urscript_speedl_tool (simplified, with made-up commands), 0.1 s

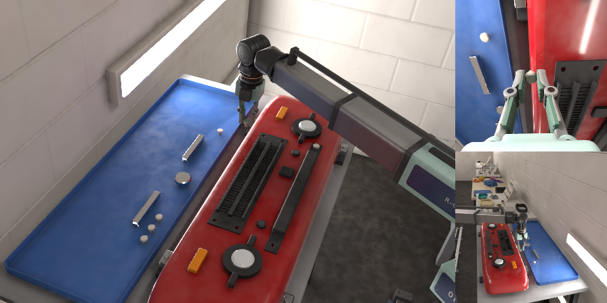R 111 897 1233, 0 100 0, 93 0 -37, 17. Base. Camera 1006, 4 64 77, 100 -6 0

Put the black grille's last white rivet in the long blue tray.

speedl(in_tool([0.009, -0.192, 0.132, 0.00, 0.00, 0.00]), a=5)
rq_move(255)
set_base([0.000, 0.000, 0.00])
